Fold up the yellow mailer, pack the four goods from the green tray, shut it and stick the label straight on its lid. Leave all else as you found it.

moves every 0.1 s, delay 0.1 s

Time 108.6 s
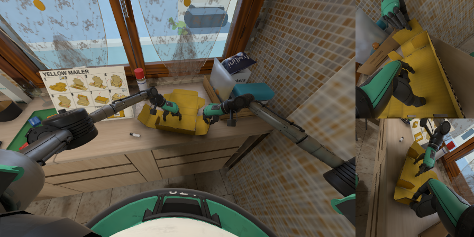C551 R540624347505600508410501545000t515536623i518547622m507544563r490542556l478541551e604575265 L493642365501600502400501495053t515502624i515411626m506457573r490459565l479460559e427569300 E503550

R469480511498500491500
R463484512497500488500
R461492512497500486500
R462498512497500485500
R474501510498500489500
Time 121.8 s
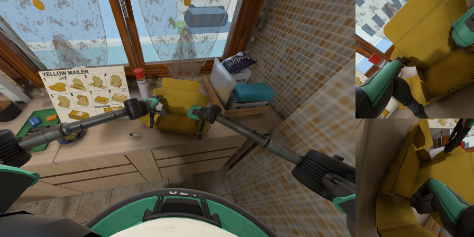C551 R528633360534585541416508554000t514541623i517552624m506545563r490543556l478542551e592581270 L473621357504598519478519404096t514531612i521377613m504376614r487378612l471385594e394567279 E503550

L504508506i500506504m500506504r500504503l501504503
L502515502i500505503m500505503r500504503
L500519499t500497502
L500516498t500499501i500504502m500503501
L500511500t500506496i501500500m500501500
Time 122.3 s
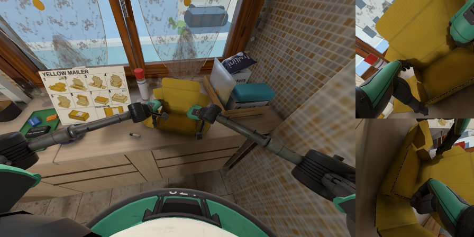C551 R528633360534585541416508554000t514541623i517552624m506545563r490543556l478542551e592581270 L474627358505598520477521405096t515520619i521387620m504386621r487386618l472389597e396570278 E503550

L500508501t500501499i501500500
L500506501t500498501
Lt502496502
hold
Lt500499500
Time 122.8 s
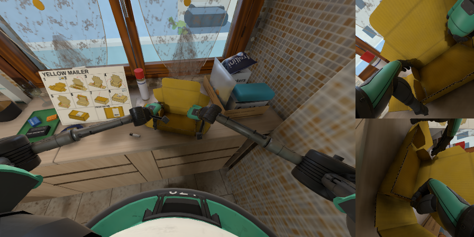C551 R528633360534585541416508554000t514541623i517552624m506545563r490543556l478542551e592581270 L474630358505598520477521405096t516520619i521388620m504387621r487387618l472389597e396571278 E503550

hold
L500501501
Lt499500500
hold
L501500500
hold
L500500500
Le499497502
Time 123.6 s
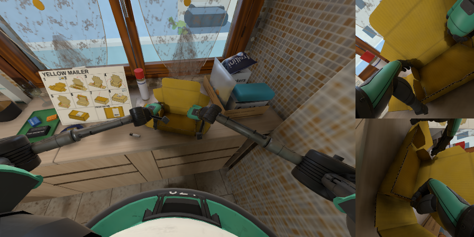C551 R528633360534585541416508554000t514541623i517552624m506545563r490543556l478542551e592581270 L474630358505598520477521405096t515519619i521388620m504387621r487387618l472389597e396571278 E503550

hold
hold
L501501502497500501500
L501503504493500502500
L502506504492500501500
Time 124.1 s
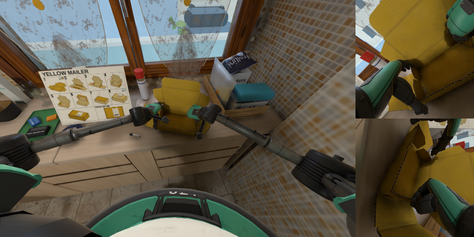C551 R528633360534585541416508554000t514541623i517552624m506545563r490543556l478542551e592581270 L474630358504598518477518404096t515519619i521388620m504387621r487387618l472389597e397570280 E503550

L501508502
L500509501
L499510500t500499500r500501501l500501501
Rt516540474 L500510501t500498501m500499500r500502501l500502502
L500508502t500491503i499503501m500501501r500504502l500504503
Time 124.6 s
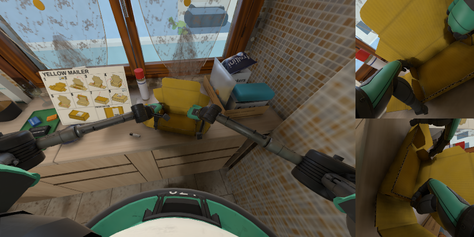C551 R528633360534585541416508554000t514541623i517552624m506545563r490543556l478542551e592581271 L475632359504599514477515404096t515518619i521388620m504386620r487387619l472389598e398571281 E503550

L500507504t500480505i499509503m500505502
L500506505497500501500t500468505i499516505m500508503
L500505505t500477503i500511503m500506502
L500505504t500481502i500511503m500510505r500501501l500502501
L500505504t501480502i500508502m500512505r500505501l500504503
